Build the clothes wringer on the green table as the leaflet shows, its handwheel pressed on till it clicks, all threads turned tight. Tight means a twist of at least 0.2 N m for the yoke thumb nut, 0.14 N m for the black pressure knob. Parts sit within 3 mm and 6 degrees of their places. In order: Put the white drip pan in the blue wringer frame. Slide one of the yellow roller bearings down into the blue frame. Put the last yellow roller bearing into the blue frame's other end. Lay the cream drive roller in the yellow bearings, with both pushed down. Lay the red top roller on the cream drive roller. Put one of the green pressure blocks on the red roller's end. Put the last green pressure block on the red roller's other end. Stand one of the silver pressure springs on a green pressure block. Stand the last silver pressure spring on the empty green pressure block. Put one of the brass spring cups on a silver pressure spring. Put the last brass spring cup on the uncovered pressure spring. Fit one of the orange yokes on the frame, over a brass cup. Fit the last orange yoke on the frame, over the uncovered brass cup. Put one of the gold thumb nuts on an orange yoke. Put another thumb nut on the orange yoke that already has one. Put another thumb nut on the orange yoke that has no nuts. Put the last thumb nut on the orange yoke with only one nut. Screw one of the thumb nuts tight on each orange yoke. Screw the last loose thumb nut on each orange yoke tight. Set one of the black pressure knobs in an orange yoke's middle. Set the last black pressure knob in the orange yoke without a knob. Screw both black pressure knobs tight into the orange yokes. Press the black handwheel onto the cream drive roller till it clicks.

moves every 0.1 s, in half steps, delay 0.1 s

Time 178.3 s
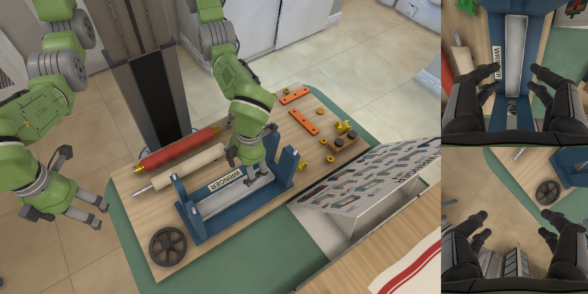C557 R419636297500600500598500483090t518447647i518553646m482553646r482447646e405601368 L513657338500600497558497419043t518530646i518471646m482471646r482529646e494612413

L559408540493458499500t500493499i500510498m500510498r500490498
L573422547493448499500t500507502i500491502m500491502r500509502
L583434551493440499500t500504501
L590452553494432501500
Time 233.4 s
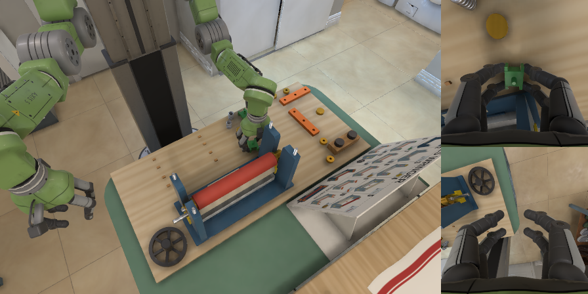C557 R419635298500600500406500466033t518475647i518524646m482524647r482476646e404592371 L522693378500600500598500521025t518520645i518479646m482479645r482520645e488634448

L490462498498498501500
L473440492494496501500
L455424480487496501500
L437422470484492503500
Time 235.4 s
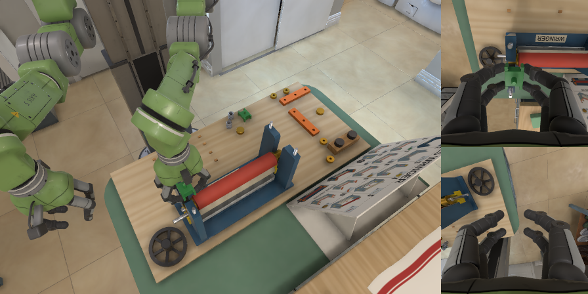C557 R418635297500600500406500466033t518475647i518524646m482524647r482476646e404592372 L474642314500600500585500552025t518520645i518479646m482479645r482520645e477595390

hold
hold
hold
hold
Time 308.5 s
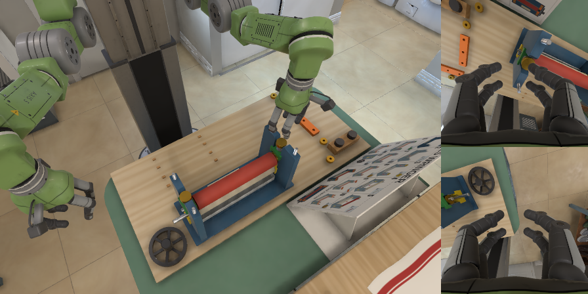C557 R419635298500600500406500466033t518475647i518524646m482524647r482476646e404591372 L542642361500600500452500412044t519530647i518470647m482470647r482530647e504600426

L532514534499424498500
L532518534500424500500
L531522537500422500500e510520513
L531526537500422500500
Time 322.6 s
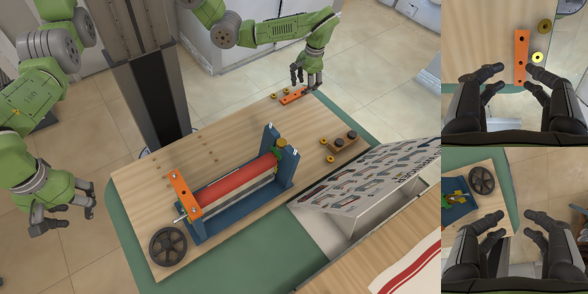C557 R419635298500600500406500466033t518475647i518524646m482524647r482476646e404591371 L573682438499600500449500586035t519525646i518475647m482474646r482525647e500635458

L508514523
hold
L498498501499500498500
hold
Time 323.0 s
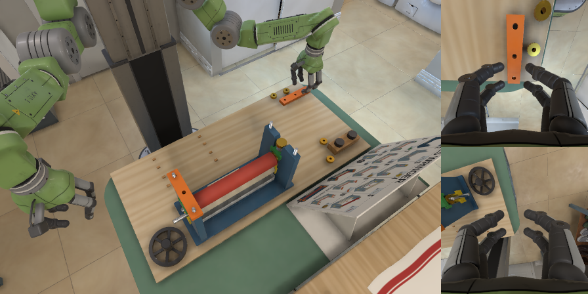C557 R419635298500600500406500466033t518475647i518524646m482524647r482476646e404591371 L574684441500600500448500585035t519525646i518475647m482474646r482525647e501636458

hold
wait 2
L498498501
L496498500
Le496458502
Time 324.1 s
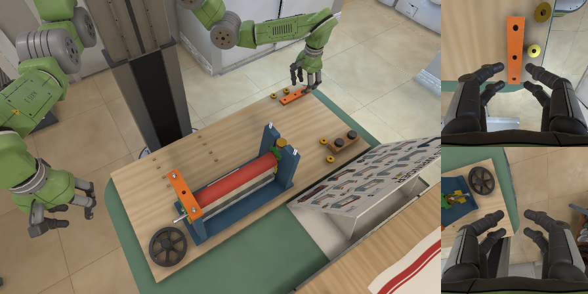C557 R419635298500600500406500466033t518475647i518524646m482524647r482476646e404591371 L574686441500600500448500585035t519525646i518475647m482474646r482525647e500637458

L498542501
L498534501
L498520501t500498500i500503500m500502500r500497500
L496508502t500495500i500505500m500505500r500495500
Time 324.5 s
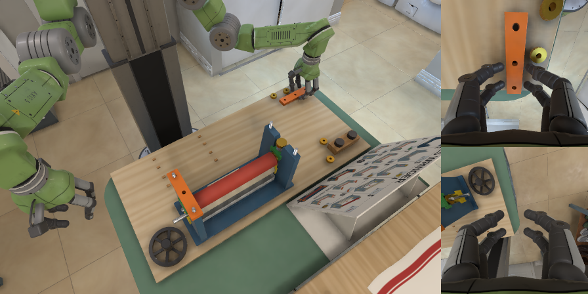C557 R419635298500600500406500466033t518475647i518524646m482524647r482476646e404591371 L574693441500600500448500585035t519525646i518475647m482475646r482525647e499638459

Li500505500r500495500
Lt500495500i500505500m500505500r500494500
Lt500495498i500509497m500508497r500491497
Lt500482493i500527488m500526489r500474489
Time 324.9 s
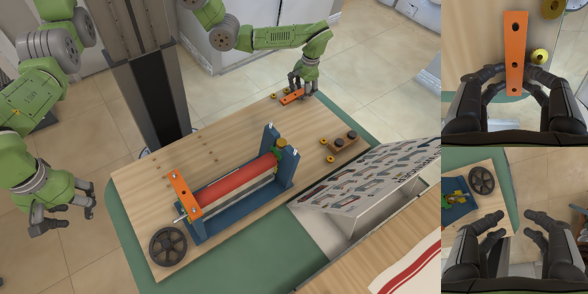C557 R419635298500600500406500466033t518475647i518524646m482524647r482476646e404591371 L574694441500600500448500585028t519521647i518478647m482478647r482522647e499638459

Lt500472486i500541477m500539478r500461478
L500496500t500474488i500538480m500537481r500463480
L500486500t500475488i500536481m500535482r500464481
L499468498500502500500i500535482m500534483r500465482
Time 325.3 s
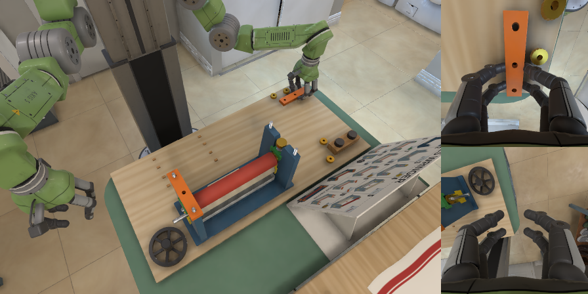C557 R419635298500600500406500466033t518475647i518524646m482524647r482476646e404591371 L574694441500600500448500585023t519520646i518480646m482480645r482520646e499638459

L494442485500508500500t500476488m500533483
L488418468500516500500i500534482r500466482
L482412447501524502500t500476489
L475416432501532502500
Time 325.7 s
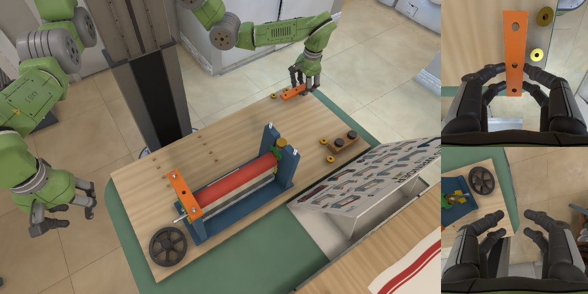C557 R419635298500600500406500466033t518475647i518524646m482524647r482476646e404591371 L572681436500600500455500589023t519519646i518480646m482480645r482520646e500634457

L473426422501538502500t500475488i500536481m500535482r500464481
L473432418501540502500
L471440419500540504500
L472446420499540503500
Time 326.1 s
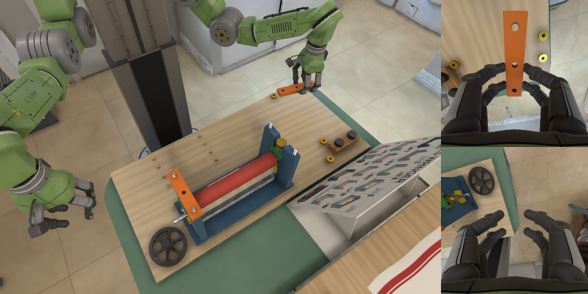C557 R419635298500600500406500466033t518475647i518524646m482524647r482476646e404591371 L567666419500600502480498598023t519519646i518480646m482480645r482520646e502626451

L472450420499540503500
L472452420499540503500
L472454420498540501500
L473456422498540501500
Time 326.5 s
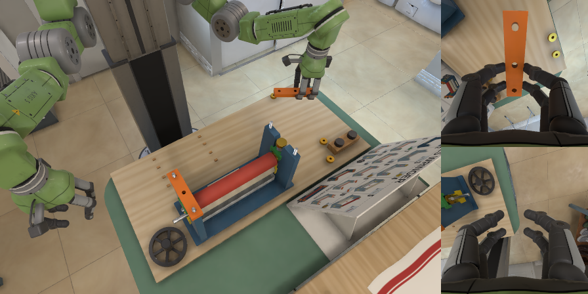C557 R419635298500600500406500466033t518475647i518524646m482524647r482476646e404591372 L561656402498600502510498599023t519519646i518480646m482480645r482520646e504618444

L473456422498538501500
L473458422498538501500
L473460422498540501500
L471462423496540502500
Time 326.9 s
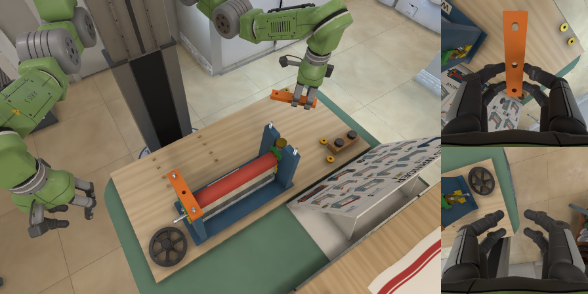C557 R419635298500600500406500466033t518475647i518524646m482524647r482476646e404591372 L555647385499600502538498592023t519519646i518480646m482480645r482520646e506610435

L471464423496538502500
L471466423497538499500
L471468423497540499500
L469472424497540499500
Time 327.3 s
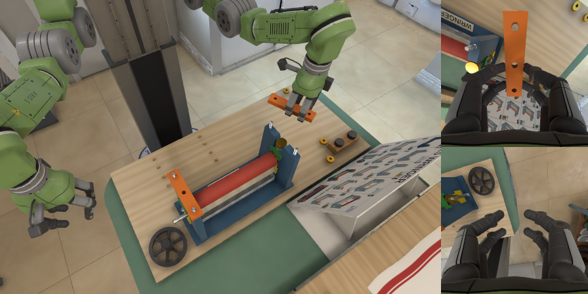C557 R419635298500600500406500466033t518475647i518524646m482524647r482476646e404591372 L549640368499600502563499578023t519519646i518480646m482480645r482520646e507603425

L467478423497538499500
L466484425497538499500
L469492439498530501500
L477496458498520501500
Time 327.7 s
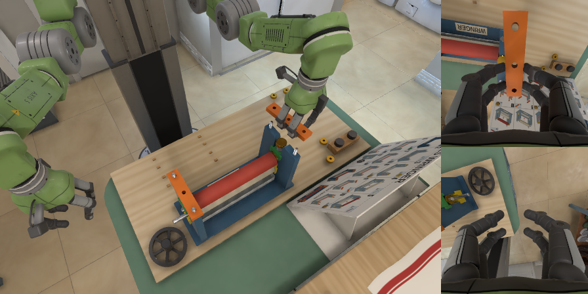C557 R419635298500600500406500466033t518475647i518524646m482524647r482476646e404591372 L543636351500600501582499557023t519519646i518480646m482480645r482520646e507599414

L489500481497512499500
L497498497497504499500
hold
hold
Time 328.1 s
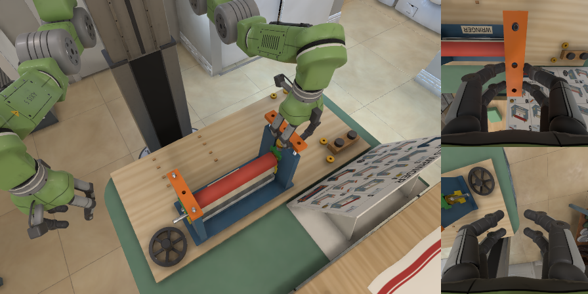C557 R419635298500600500406500466033t518475647i518524646m482524647r482476646e404591372 L540637347500600500586500551023t519519646i518480646m482480645r482520646e507599412

hold
hold
hold
L502498504
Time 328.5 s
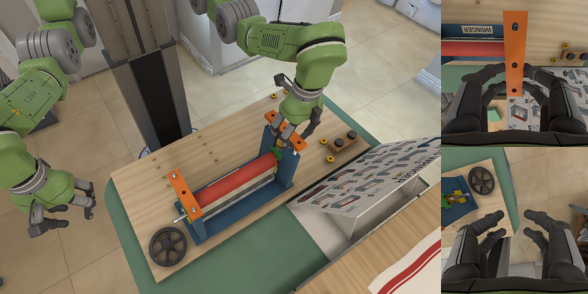C557 R419635298500600500406500466033t518475647i518524646m482524647r482476646e404591372 L540637347500600500586500551023t519519646i518480646m482480645r482520646e507599412

hold
hold
hold
L498504505
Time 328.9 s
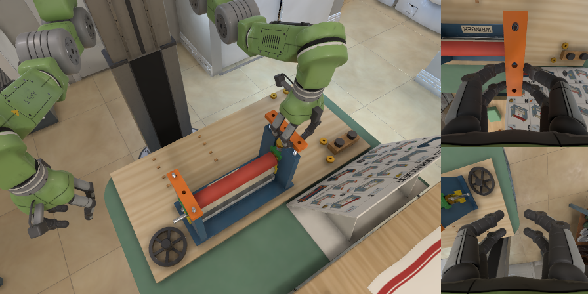C557 R419635298500600500406500466033t518475647i518524646m482524647r482476646e404591372 L541637347500600500586500551023t519519646i518480646m482480645r482520646e507599412

L498512505501500502500
L498520505e502508499
L500524504e502508499
L500532504e496512502
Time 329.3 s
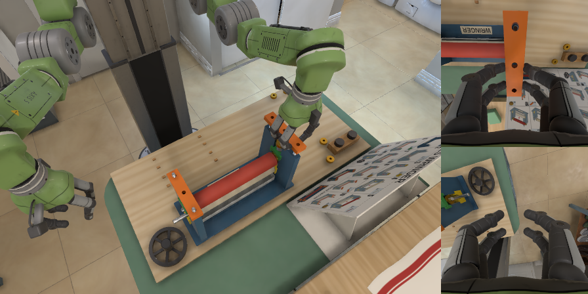C557 R419635298500600500406500466033t518475647i518524646m482524647r482476646e404591372 L540641347499600500586500551023t519519646i518480646m482480645r482520646e507601413

Re501498497 L500534504e500520500
L499528503
L499516503500500500500
L499506503
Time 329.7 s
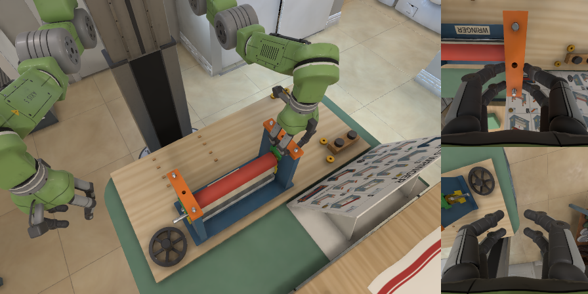C557 R419635298500600500406500466033t518475647i518524646m482524647r482476646e404591372 L541647347499600501586500551023t519519646i518480646m482480645r482520646e506605414

hold
hold
Lt500487495i500519493m500519493r500481493
Lt500499500i500501500m500501500r500499500
Lt500501500i500499500m500499500r500501500
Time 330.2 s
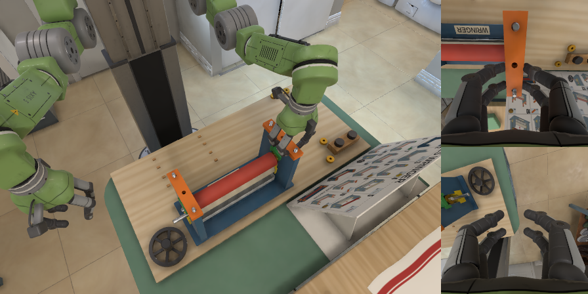C557 R418635298500600500406500466033t518475647i518524646m482524647r482476646e404591372 L540647347499600501586500551025t519520646i518479646m482480646r482520646e506605414

Lt500502500i500499500m500499500r500501500
Lt500502500i500499500m500499500r500501500
Lt500502500i500498500m500498500r500502500
Lt500506500i500494500m500494500r500507500
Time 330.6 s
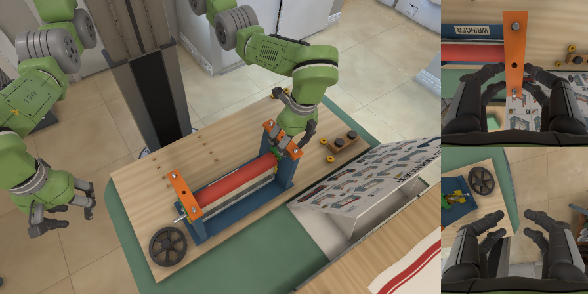C557 R419635298500600500406500466033t518475647i518524646m482524647r482476646e404591372 L540647347499600501586500551030t519523646i518477646m482477646r482523646e506605414

Li500494500m500493500r500507500
Lm500495500r500505500
L499494503t500501500i500499500m500499500r500501500
L500482504i500501500r500499500
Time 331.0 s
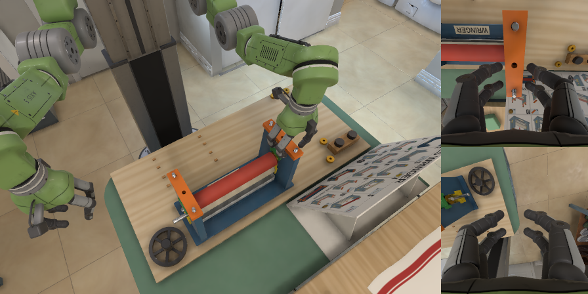C557 R419635298500600500406500466033t518475647i518524646m482524647r482476646e404591372 L540647348499600501586500551040t519528646i518471646m482471646r482529646e506605414

L501466508
L505446526497502499500
L512434549495506498500
L519464579494510496500
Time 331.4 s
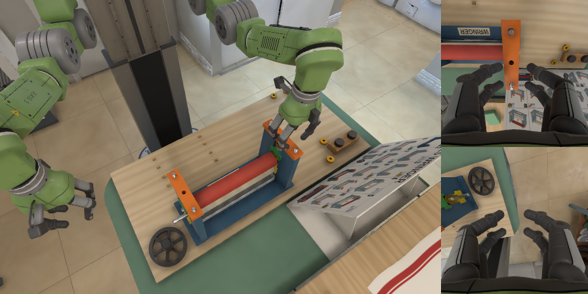C557 R419635298500600500406500466033t518475647i518524646m482524647r482476646e404591372 L542637352500600499587500550039t519528646i518472646m482472646r482528646e506600417

L526504600491514495500
L526540606491516495500
L526556602494514496500e477548582
L526568596495514498500
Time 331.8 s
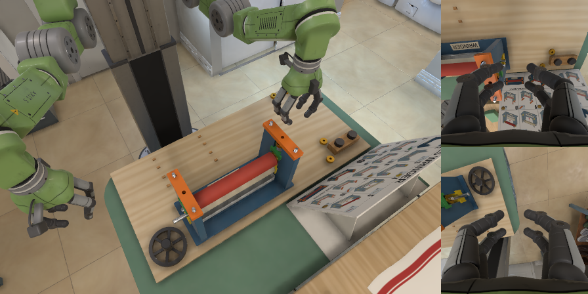C557 R419635298500600500406500466033t518475647i518524646m482524647r482476646e404590372 L547643373503600492591500540039t519528646i518473646m482472646r482528646e502609435

L524572590495514498500
L520574587497512497500
L520574587497512497500
L519574590497512499500
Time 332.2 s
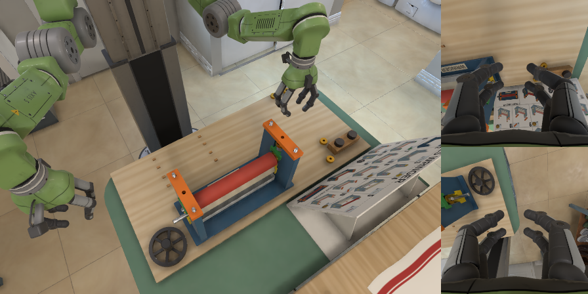C557 R419635298500600500406500466033t518475647i518524646m482524647r482476646e404590372 L552658391504599488595500531039t519528646i518473646m482472646r482528646e496619449

L520572592497512499500
L518568592497510499500
L519566594499510498500
L518560597499510498500
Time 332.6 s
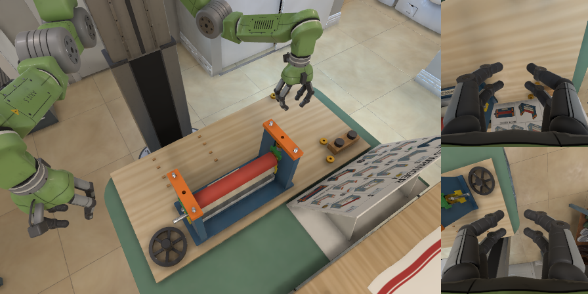C557 R419635298500600500406500466033t518475647i518524646m482524647r482476646e404590372 L557673410503599485597501523039t519528646i518473646m482472646r482528646e489625458

L518552601499510498500
L517540606500510500500
L515528605500508500500
L512516588499506498500
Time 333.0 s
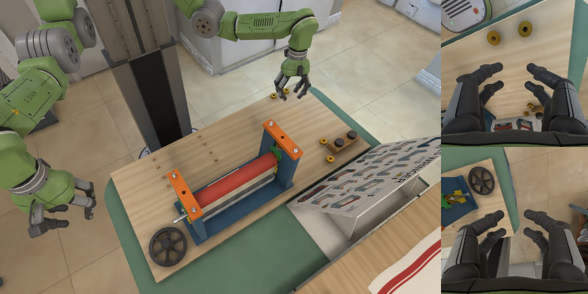C557 R419635298500600500406500466033t518475647i518524646m482524647r482476646e404590371 L560682432502599483599501516039t519528646i518473646m482472646r482528646e485627462

L506506565
L503500533
hold
hold
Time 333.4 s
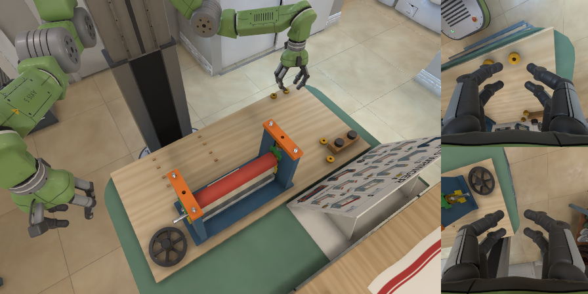C557 R419635298500600500406500466033t518475647i518524646m482524647r482476646e404590371 L561683440502599483599500515039t519528646i518473646m482472646r482528646e484627462

hold
hold
L499498503
L499506503
L498516501
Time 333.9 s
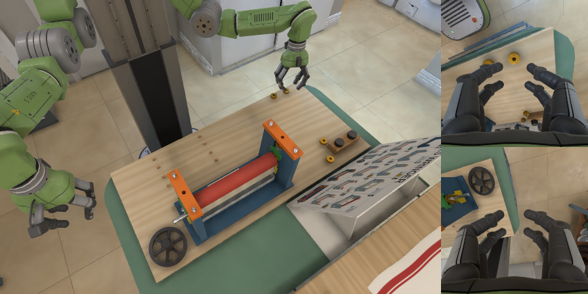C557 R419635298500600500406500466033t518475647i518524646m482524647r482476646e404590371 L562683440503599483599500515039t519528646i518473646m482472646r482528646e484627462

L497528499
L499538498
L497538499
L498528501
